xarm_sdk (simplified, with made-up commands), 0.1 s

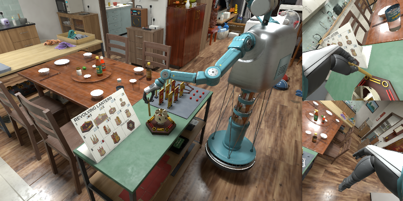R 460 -109 691, 0 0 -100, 100 0 0, 96, tips 15 -12 123, 21 106 124, 4 106 125. L 320 768 199, 2 3 -100, -43 -90 -4, 5, tips 16 -41 124, 21 -61 127, 3 -60 126. Base. Camera -550 1433 927, 65 -51 -55, -62 -79 0
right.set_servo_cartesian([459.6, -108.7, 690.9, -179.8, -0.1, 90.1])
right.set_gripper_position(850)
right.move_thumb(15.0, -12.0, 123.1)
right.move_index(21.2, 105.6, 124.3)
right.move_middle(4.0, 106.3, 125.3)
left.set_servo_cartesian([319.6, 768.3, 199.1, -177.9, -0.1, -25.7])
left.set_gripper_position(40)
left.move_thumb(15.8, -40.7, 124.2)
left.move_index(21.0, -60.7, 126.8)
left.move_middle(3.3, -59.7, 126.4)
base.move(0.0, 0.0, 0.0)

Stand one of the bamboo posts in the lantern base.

right.set_servo_cartesian([459.8, -108.7, 690.8, -179.8, 0.0, 90.1])
left.set_servo_cartesian([298.3, 788.0, 190.5, -177.9, 0.0, -25.0])
left.set_gripper_position(0)
left.move_thumb(15.0, -49.4, 121.3)
left.move_index(20.6, -56.0, 125.6)
left.move_middle(3.9, -54.9, 124.7)
base.move(-0.2, 0.2, 0.0)
